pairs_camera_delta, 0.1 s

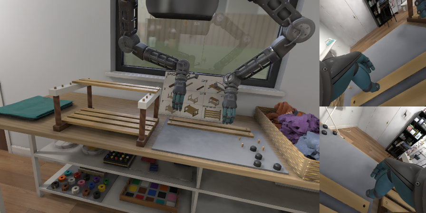R 107 2 988, -8 95 30, -21 28 -94, 43, tips 15 18 125, 21 76 126, 4 76 125, -12 77 122. L 342 69 983, -8 95 30, 22 -28 93, 43, tips 15 -17 124, 21 -76 125, 4 -76 125, -12 -76 122. Base. Camera 426, 8 -95 -31

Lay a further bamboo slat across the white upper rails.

R: position x=+26 y=+32 z=+33 rotation rx=+0.2 ry=+0.1 rz=-0.2 grip=-1 thumb thumb_x=+0 thumb_y=-1 thumb_z=+0 index index_x=+0 index_y=+0 index_z=+0 ring ring_x=+0 ring_y=+1 ring_z=+0 | L: position x=+33 y=+17 z=+4 rotation rx=+0.0 ry=+0.0 rz=-0.1 grip=-1 thumb thumb_x=+0 thumb_y=+0 thumb_z=+0 index index_x=+0 index_y=+0 index_z=+0 middle middle_x=+0 middle_y=+0 middle_z=+0 ring ring_x=+0 ring_y=+0 ring_z=+0 | base forward=+0 left=+0 turn_left=+0.0
